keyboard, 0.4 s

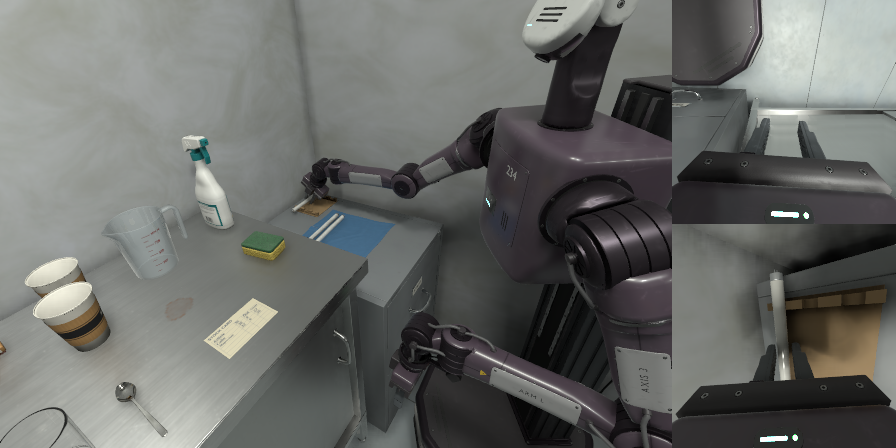R -176 665 1253, -39 82 42, 68 56 -47, 22. L 90 780 437, -17 98 -6, -58 -15 -80, 40. Base. Camera 1401, -5 54 84, 100 9 0

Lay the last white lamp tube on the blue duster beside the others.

R> a1 x6
